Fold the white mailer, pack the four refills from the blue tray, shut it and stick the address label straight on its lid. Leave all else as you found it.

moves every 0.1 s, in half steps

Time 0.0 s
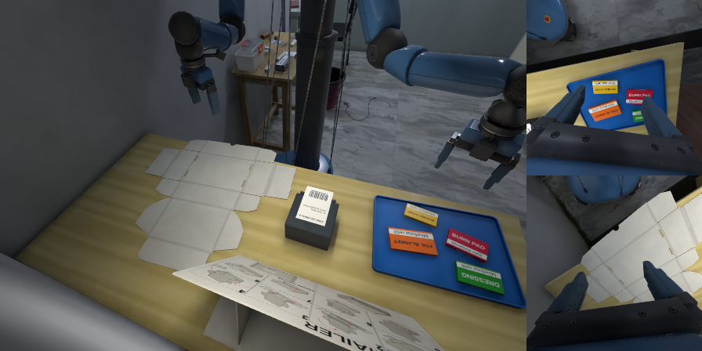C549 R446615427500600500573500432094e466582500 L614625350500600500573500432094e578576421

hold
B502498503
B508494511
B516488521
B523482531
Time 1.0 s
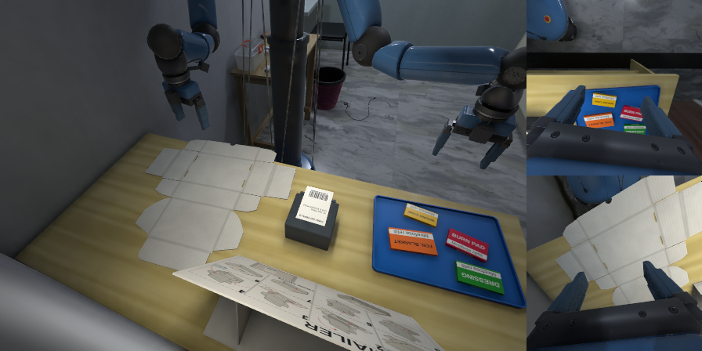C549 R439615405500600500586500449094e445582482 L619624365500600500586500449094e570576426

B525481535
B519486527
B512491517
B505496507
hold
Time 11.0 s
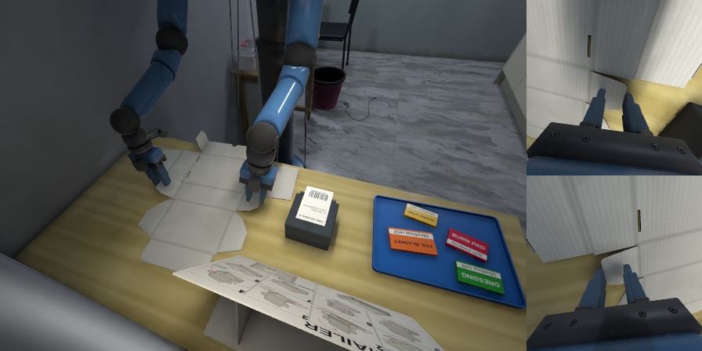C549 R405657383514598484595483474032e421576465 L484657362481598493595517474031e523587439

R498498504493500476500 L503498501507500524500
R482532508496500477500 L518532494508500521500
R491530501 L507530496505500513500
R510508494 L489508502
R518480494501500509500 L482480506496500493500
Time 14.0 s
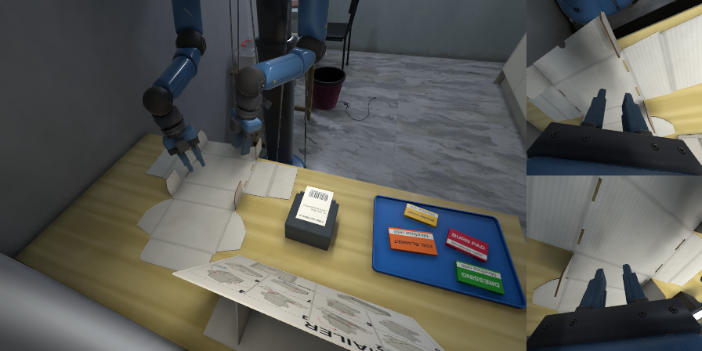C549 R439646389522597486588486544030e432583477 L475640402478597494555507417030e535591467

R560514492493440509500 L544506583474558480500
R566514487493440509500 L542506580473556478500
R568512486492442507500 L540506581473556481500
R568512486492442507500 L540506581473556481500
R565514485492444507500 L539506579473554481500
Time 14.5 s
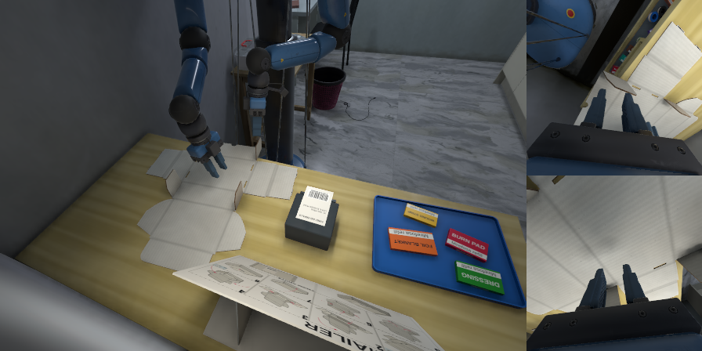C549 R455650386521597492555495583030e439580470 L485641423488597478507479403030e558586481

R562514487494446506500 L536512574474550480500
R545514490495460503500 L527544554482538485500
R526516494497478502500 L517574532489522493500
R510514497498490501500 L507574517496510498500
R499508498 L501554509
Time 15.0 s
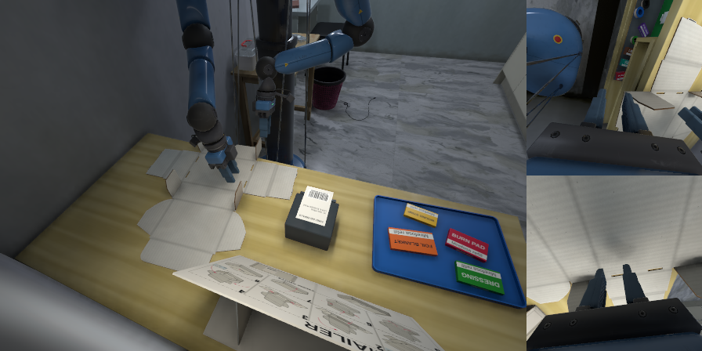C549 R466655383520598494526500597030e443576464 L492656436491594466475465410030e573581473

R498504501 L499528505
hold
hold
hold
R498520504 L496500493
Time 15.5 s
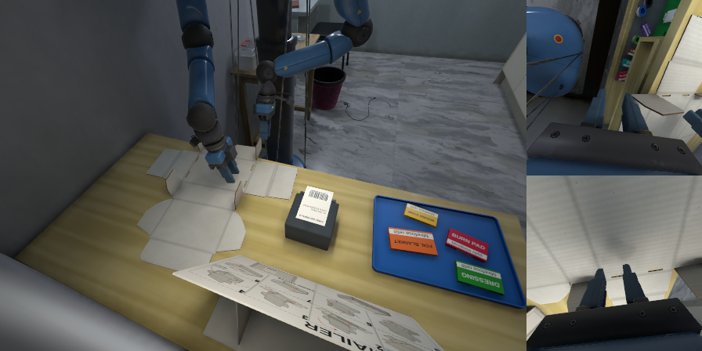C549 R466655384520598494526500596030e443576463 L492658436491594467475465409030e572581473

R494540506 L491500484
R495538503 L490500483
R497524499 L494498485
R500514500 L495494484
R502514503 L497492483
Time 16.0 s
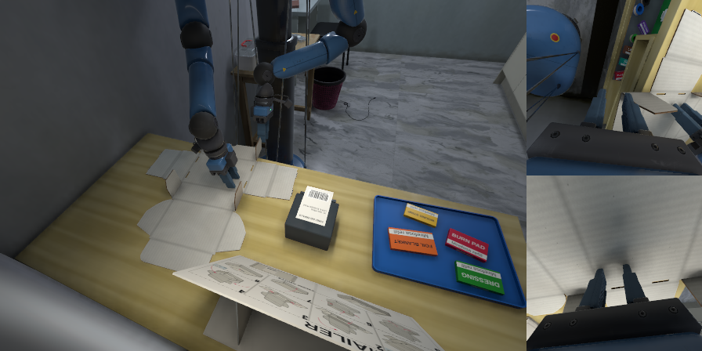C549 R465662384520598494526501596031e443574461 L489657432491594467475465409030e569582476

R500516504 L496482481
L494472478
L491466468
L487464459
R501516506 L483468447
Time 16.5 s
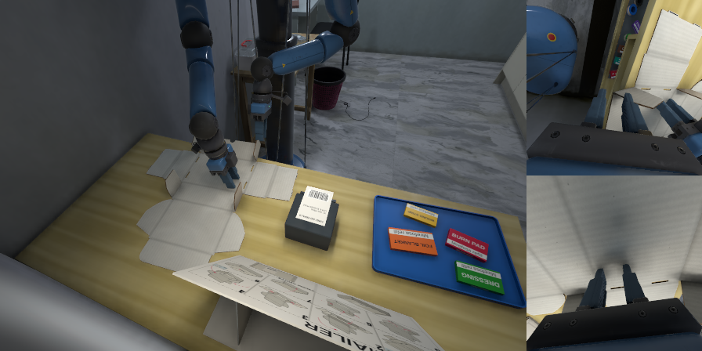C549 R465662384520598494527501596030e443574460 L488650424491594467475466409029e564584480

L482476441496500500500
L481486444482500506500
L484496449468500509500
L488496456467500510500
L486494464475500508500
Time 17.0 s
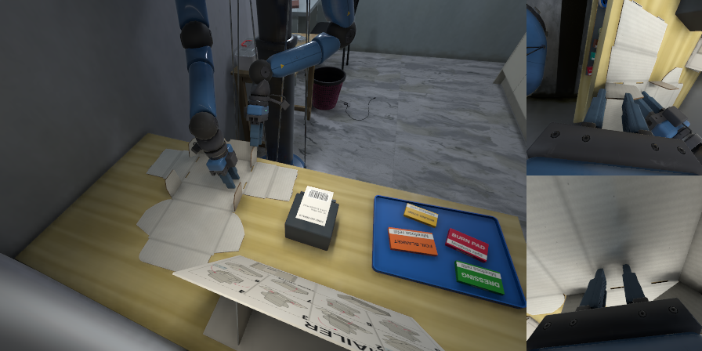C549 R465662384520598494527501596030e443574460 L484646412486585449478447418030e561585480

L468496484497500499500
L449498500520500495500
L446502506535502500500
L454506509541504506500
L458508508545506509500
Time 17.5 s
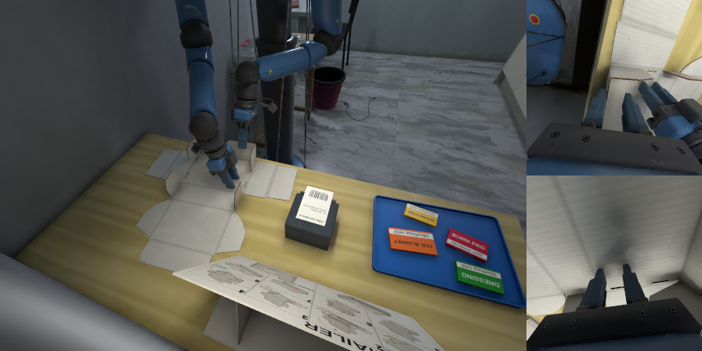C549 R465662384520598494526501596030e443574460 L473647413484595471476468408030e550588475

L460508507546506510500
L460508507547504512500
L461506509543504510500
L474502504527502507500
hold
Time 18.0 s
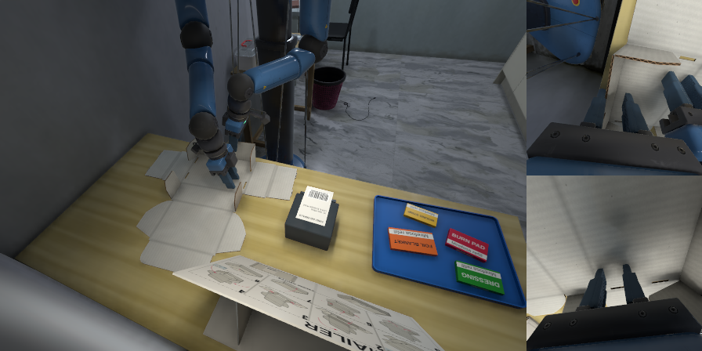C549 R465662384520598494526501596030e443574460 L465649415477597504474498403030e537591468

hold
hold
L496498498500502500470
hold
hold
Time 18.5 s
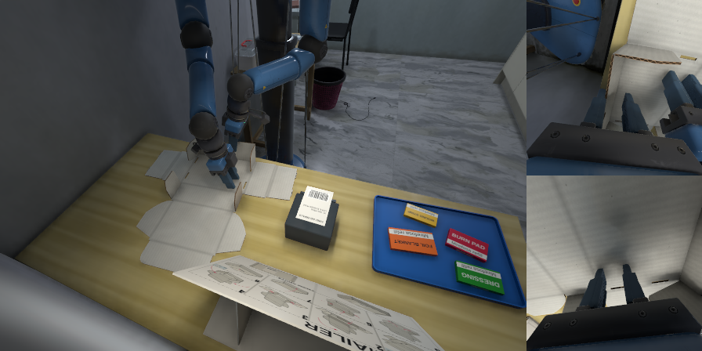C549 R465662384520598494526501596030e443574460 L465649415477597505474498404030e536591467

hold
hold
hold
hold
hold
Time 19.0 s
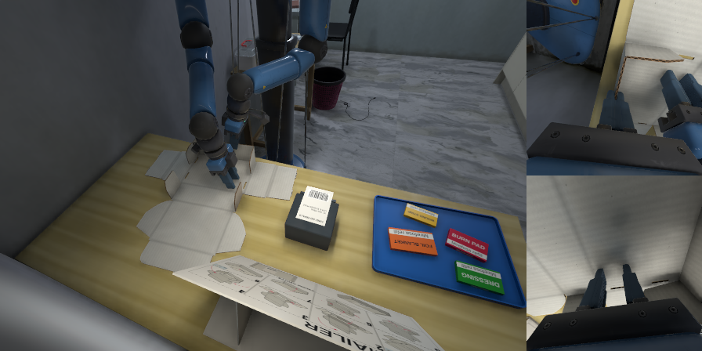C549 R465662384520598494526501596030e443574460 L465648414476597504474497403003e536591467

hold
L501502502503500501500
hold
hold
R501498502502498499540 L497510499509500499500
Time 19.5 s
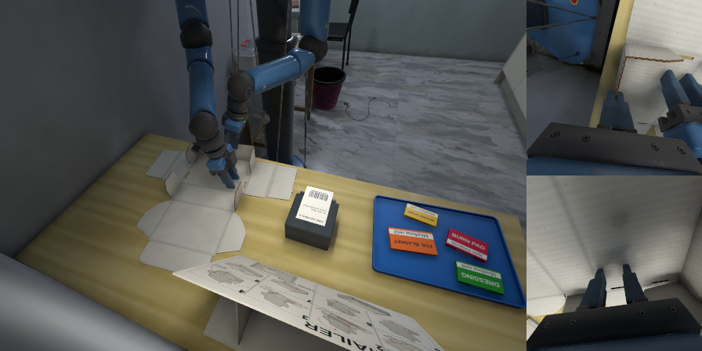C549 R465662384520598494526500597030e443574460 L465648414476597503474497403002e537591468

R492482498500498500540 L496516498512502497500
R457480486497500506540 L497518499511502498500
R424490485495500512540
R408494482495500515533
R407494483495502515500
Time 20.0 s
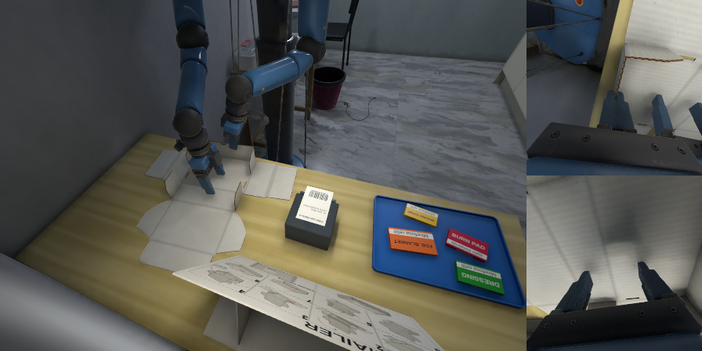C549 R448658381511599491525506597082e439575461 L464648414477597507474501403002e534591465

R407494483496502516500
R408496485496502516500
R410494485495500515500
R411496490496500514500
R418498502498502508500 L498518504
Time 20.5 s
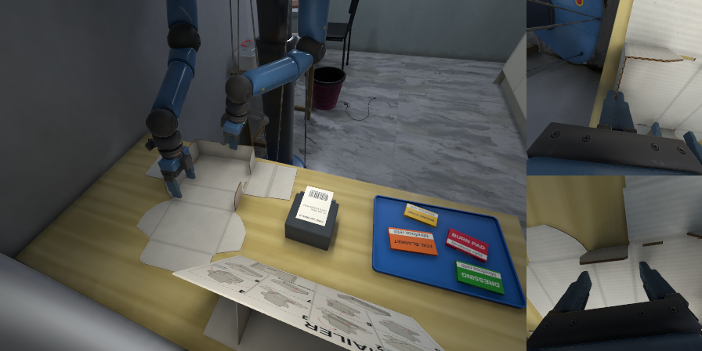C549 R424657377497599487525513596082e432575461 L464648414477597507474501403002e534591465

R431500513
R463500520
R492494518
R504486519504500500500
R505476520508500498500
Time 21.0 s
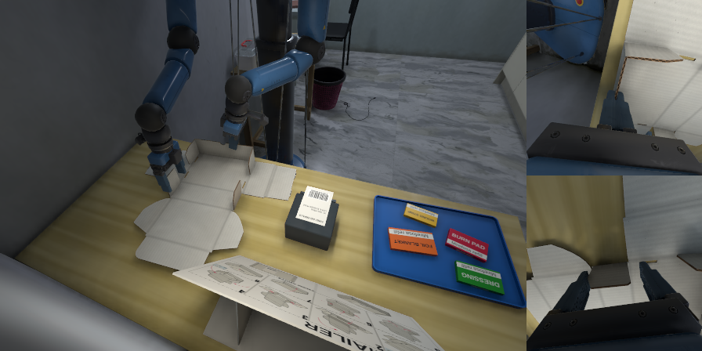C549 R417655382497599487525513596082e430578466 L464648414477597508473502404002e534591465

R506468526510500497500
R510466536511500498500
R512466544512500497500
R515472554514500496500
R515482561514500496500
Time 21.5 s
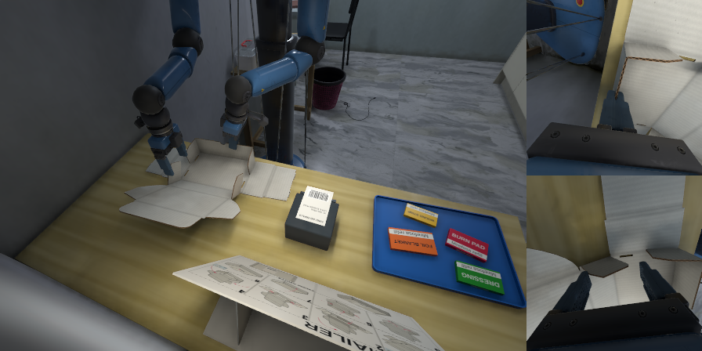C549 R420644394499600497525503597082e431582473 L464648414477597509471502404002e534591465

R517492564513500495500
R517506564
R515520556506500499500
R511532538
R504540519
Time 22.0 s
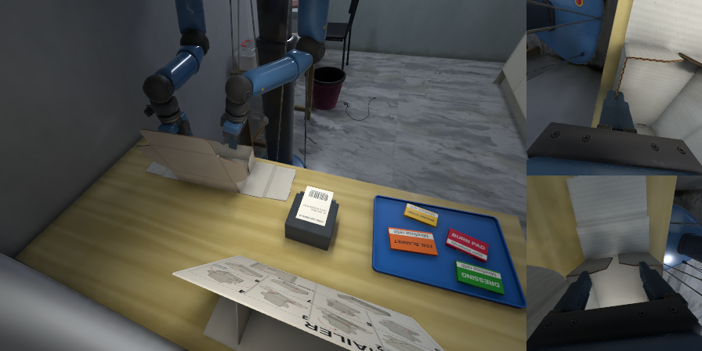C549 R423645407500600499525501597081e433587485 L464648414477597508472501404002e534591465

R501538506
hold
hold
L502514496505498497540
L502512499505498497540
L502508499505498497540
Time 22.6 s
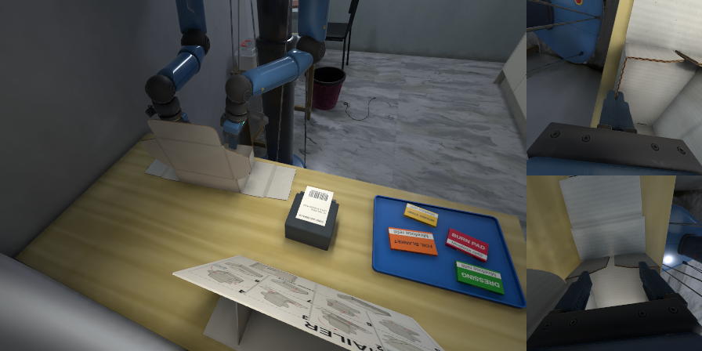C549 R423645408499600499525501597081e433587486 L464648414476597508473501404002e534591465

L503506498505498497540
L502502496503498498540
L499492494502496499529
R499528503 L509468492502490499500
L523450484501482497500
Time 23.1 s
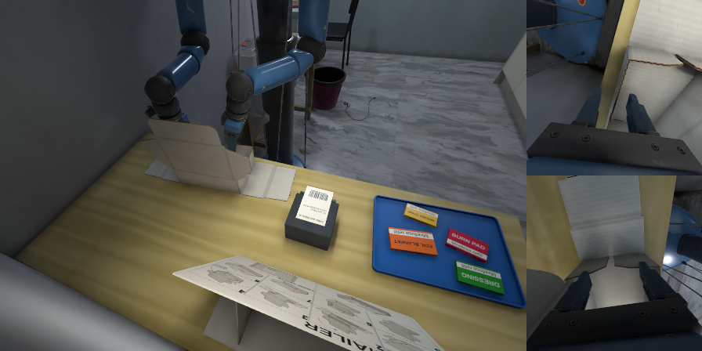C549 R423645407499600500525500597081e433587486 L465647414477597508475502403044e535591466

L540462469501464495500
L555486459505446492500
L561496455507438491500
L562498452507438491500
L561502450505440492500
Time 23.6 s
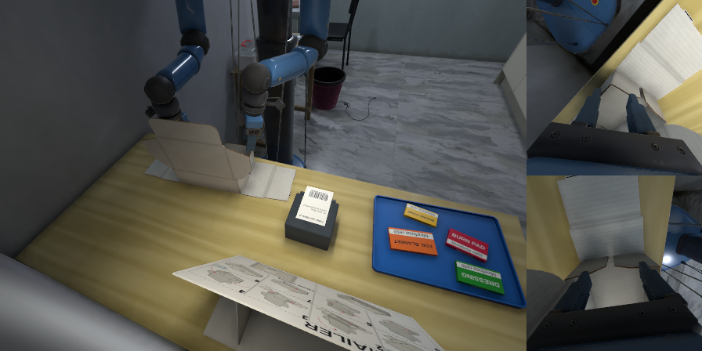C549 R423645407500600501525500597081e433587486 L481639405480598501525506403044e536591469

L561508450505440492500
L558516449507438491500
L557526448508438493500
L555538444509440495500
L554548445509440495500
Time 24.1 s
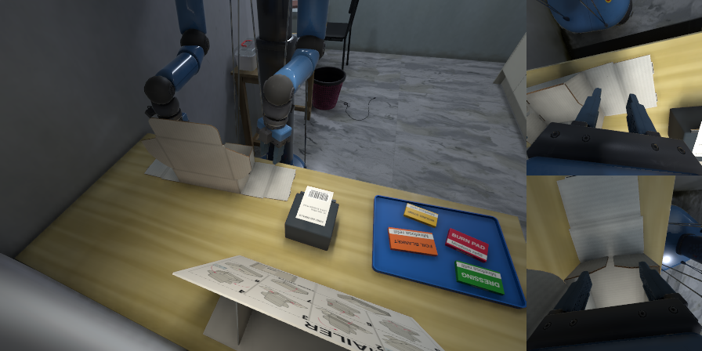C549 R423645407500600501525499597081e433587486 L499645391486599498575510435044e534591467

L548546448507444496500
L543542454507452496500
L533532465504464495500
L521522476502476496500
L508512486502488499500
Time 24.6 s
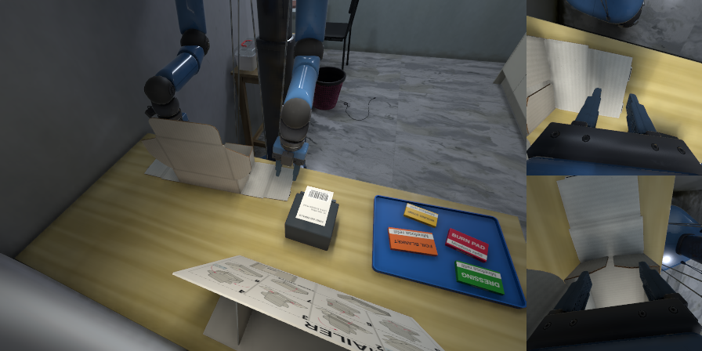C549 R423645407500600501525499597081e433587486 L509654382489599499595510469044e532591460

hold
hold
hold
hold
L495502496
L494504494
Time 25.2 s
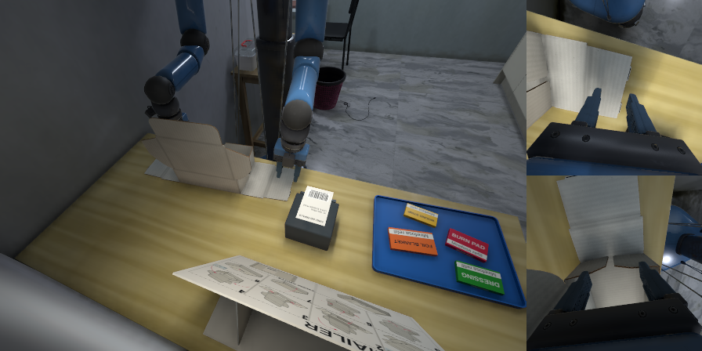C549 R423645407500600501525499597081e433587485 L510655381489599499595510472044e532591459

hold
hold
hold
L495528491500498500500
L494550490
L495540491
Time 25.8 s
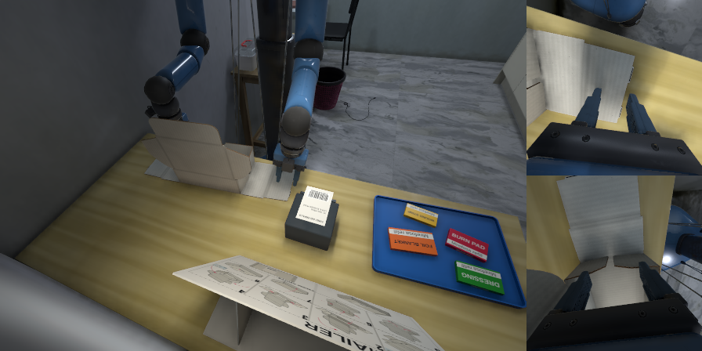C549 R423645407500600501525499597081e433587485 L509659380489599499596510473044e531591458

L495520496
L490508499
L485504502
L482504501
L486504499
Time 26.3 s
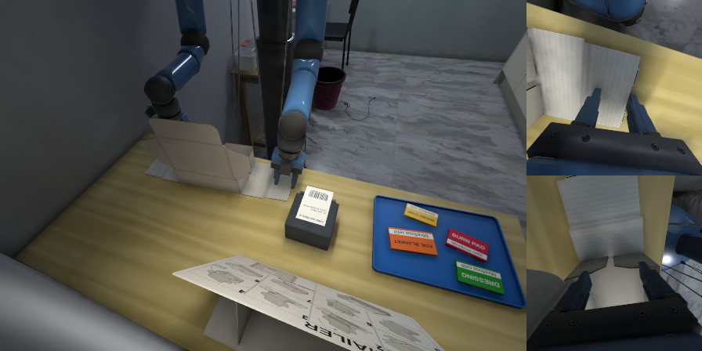C549 R423645407500600501525499597081e433587485 L508662380490599498596509473045e531591457

L488498500
L488490500501500506500
L486482499501500509500
L487476501502500511500
L487470501500500512500
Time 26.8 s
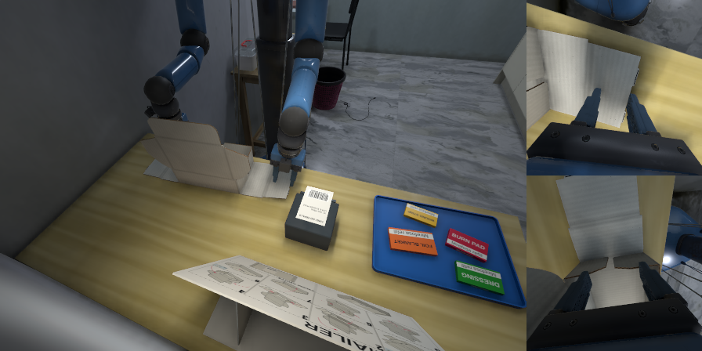C549 R423645407499600501526499597081e433587485 L507659381486599498595513473045e531591459

L484468500501500513500
L480468502501500513500
L479472503503500512500
L479478503504500511500
L479484503503500510500
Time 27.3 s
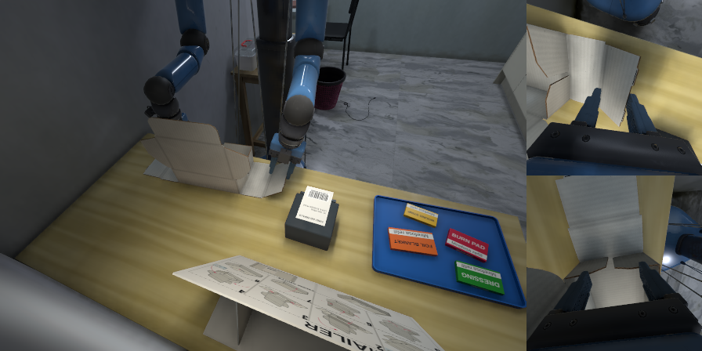C549 R423645407499600501526499597081e433587485 L504650382477597499594522473045e532591460

L484492500
hold
hold
L541514483497498476503
L587526470491498454500
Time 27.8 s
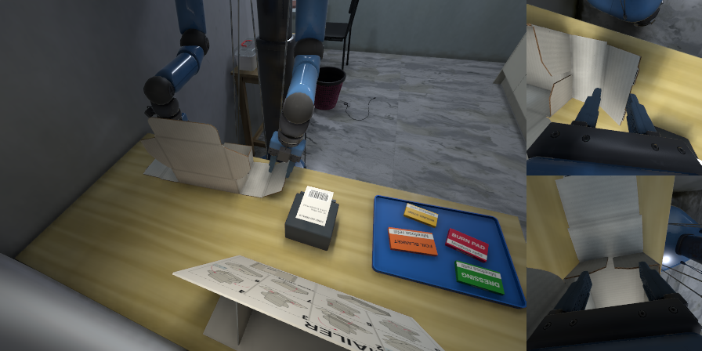C549 R423645407500600501526499597081e433587485 L506650381482598498595517473044e532591460

L595530468493500465500
L580532474
L542542485
L508548493
L490536499
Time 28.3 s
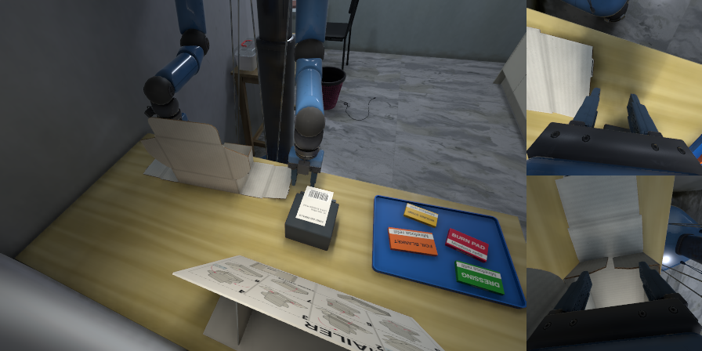C549 R423645407500600501526499597081e433587485 L522660376497600495596502473048e532591457

L487520501
L485510502
L484502500502500503500
L482492501505500525500
L474482504510500545500
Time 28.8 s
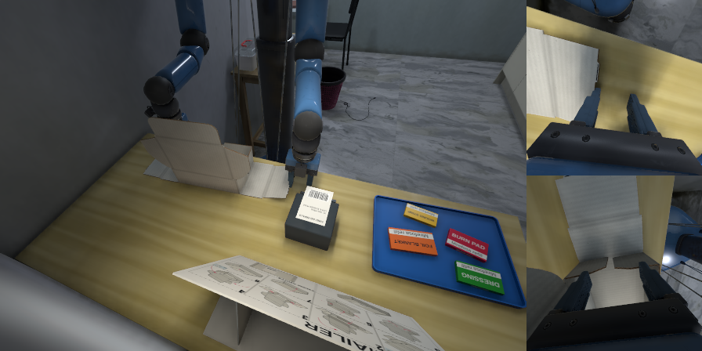C549 R423645407499600501526499597081e433587485 L520662377494600496596504473046e532591457

L463476508514500555500
L452472510514500555500
L448468510506498534500
L448470510499498510500
L452494510496500493500
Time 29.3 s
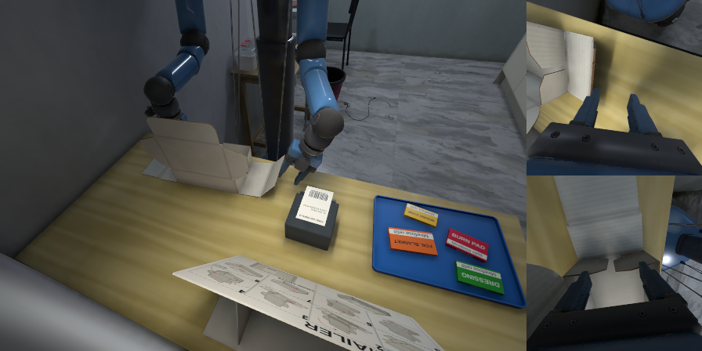C549 R423645407499600502526499597081e433587485 L510654379457590502587543475047e533591457

L460522507499502487500
L472530503502502487500
L482528501502502492500
L485524502501500497500
R501528502 L483514503502500503500
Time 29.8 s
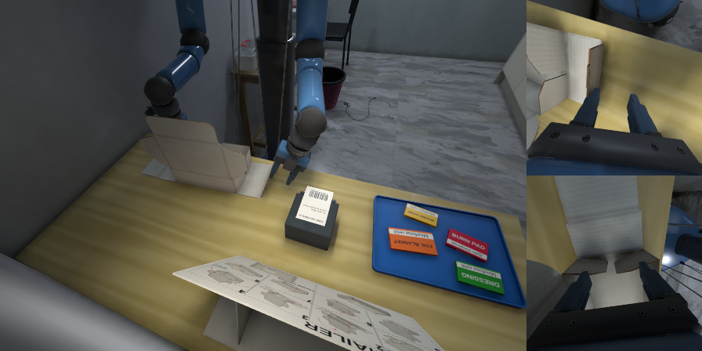C549 R423646407500600502525498597081e433586485 L504656381464593502590536474047e532590457

L475496505502498511500
L465476507501498518500
L456464507500498523500
L449464509501498525500
L445472509501498518500
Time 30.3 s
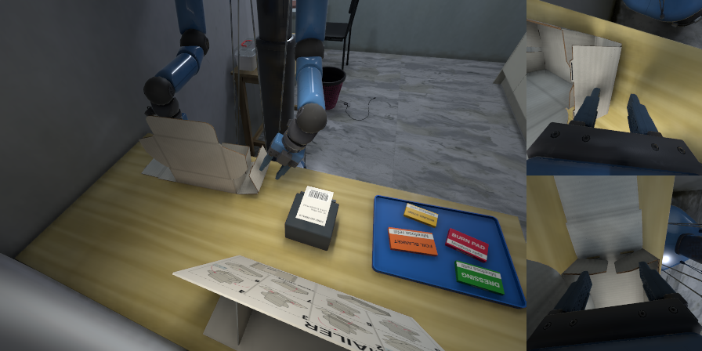C549 R423646407500600502525498597081e433587485 L494649383447585502582552476047e532591460

L443480510502498511500
L441486509500498504500
L439490510498498501500
L442496511497498495500
L448502510495498484500
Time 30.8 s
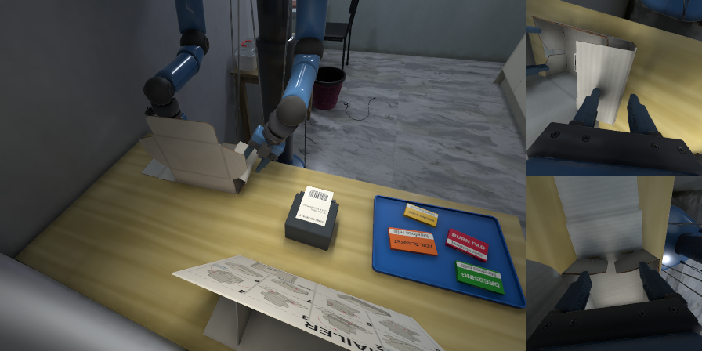C549 R423646407500600502526498597081e433586485 L479644387444583501581554477048e532591463

L452508510490498476500
L457514506481496472500
L472524496471492471500
L486530485465490472500
L493532481461490477500
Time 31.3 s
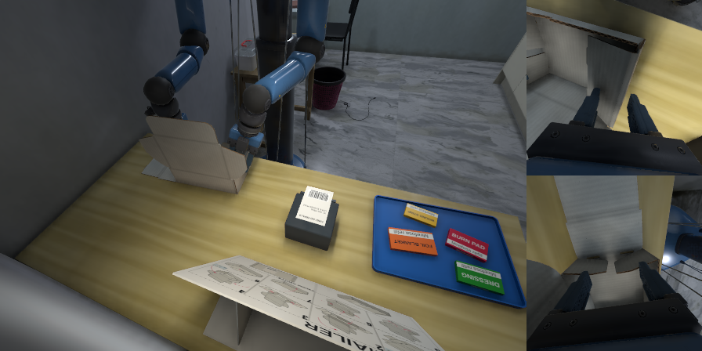C549 R423646407500600502526498597081e433586485 L470648388468592479593527474048e534591465

L495534480457492479500
L502530483455496478500
L507522484454498476500
L513516487461500474500
L516512491472500477500
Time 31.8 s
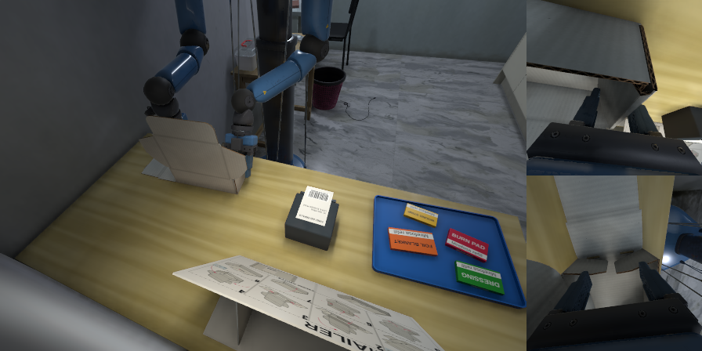C549 R423646407500600502526498597081e433587485 L471654385486582445596498473048e538591468

L512508493486500485500
hold
hold
hold
L500506496499500498466
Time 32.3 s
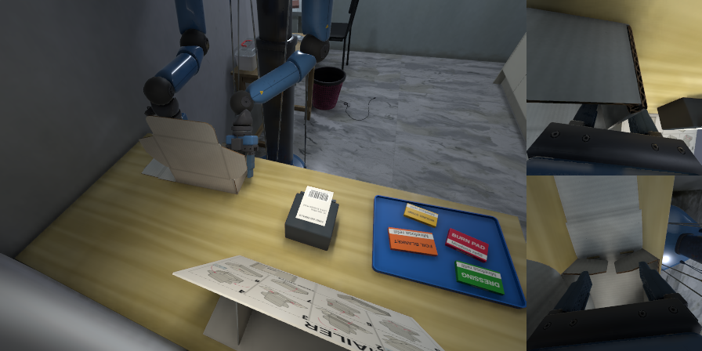C549 R423646407500600502526498597081e433587485 L473655384493578438595487473048e538591468

L501508495
L502506496500500500500
L504502495501500502500
hold
L509504495502498499500
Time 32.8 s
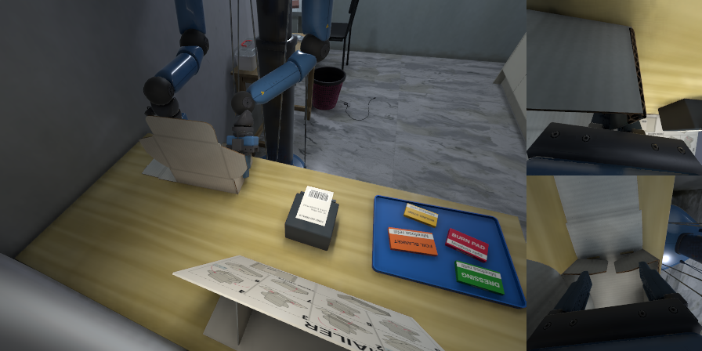C549 R424646407500600502526498597081e433586485 L473656384491578438595488472017e538591468

L510512494502498499500
L511520496
L512526497501498497500
L516536500
L521542499502498496500
